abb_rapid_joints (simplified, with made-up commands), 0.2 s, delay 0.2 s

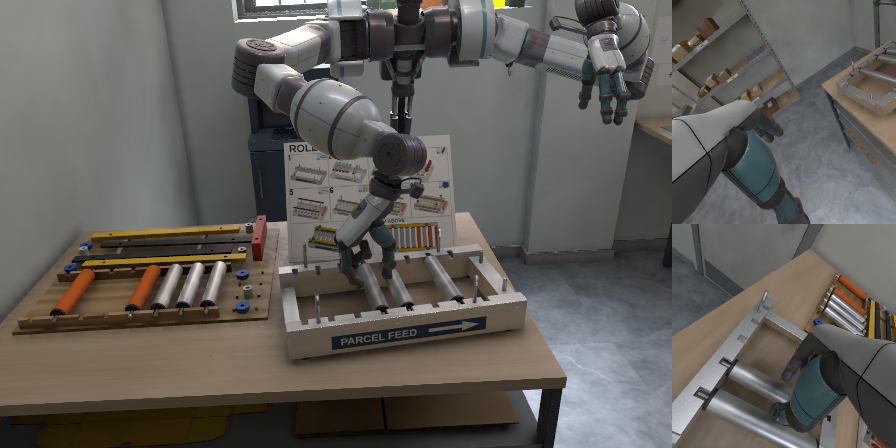R joints 109 29 -107 76 75 -89 135, 830 -190 942, 0 22 -98, 10 -97 -22, 23, tips 21 28 153, 22 87 155, 9 56 79. L joints 37 69 5 135 66 -94 40, 525 378 1179, 0 0 -100, -100 0 0, 119, tips 21 14 152, 30 -130 154, 6 -130 154. Torso joints 511. Base. Camera 1812 -272 1512, -91 1 -42, 4 100 -5
T_ROB_R: MoveAbsJ [108.5,28.9,-107.1,76.4,75.2,-89.2,134.6], v10, fine, tool0;
T_ROB_R: g_MoveTo 23.2;
T_ROB_R: Set_thumb [21.3,27.6,152.8];
T_ROB_R: Set_index [22.3,86.5,154.9];
T_ROB_R: Set_middle [9.0,55.8,78.8];
T_ROB_L: MoveAbsJ [37.0,69.1,5.1,135.5,65.9,-94.1,40.3], v10, fine, tool0;
T_ROB_L: g_MoveTo 119.0;
T_ROB_L: Set_thumb [21.4,13.7,151.9];
T_ROB_L: Set_index [29.9,-129.6,153.6];
T_ROB_L: Set_middle [5.8,-130.1,154.5];
Set_torso [510.5];
Set_base [0.0,0.0,0.0];

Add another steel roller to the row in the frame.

T_ROB_R: MoveAbsJ [113.9,32.5,-106.7,80.0,77.6,-93.6,132.7], v300, fine, tool0;
T_ROB_R: g_MoveTo 19.3;
T_ROB_R: Set_thumb [21.3,30.5,153.0];
T_ROB_R: Set_index [22.3,83.4,155.0];
T_ROB_R: Set_middle [9.0,54.7,93.4];
T_ROB_L: MoveAbsJ [37.4,69.2,4.7,135.5,65.8,-94.2,40.4], v10, fine, tool0;
T_ROB_L: Set_thumb [21.3,13.5,151.9];
T_ROB_L: Set_index [30.0,-129.6,153.6];
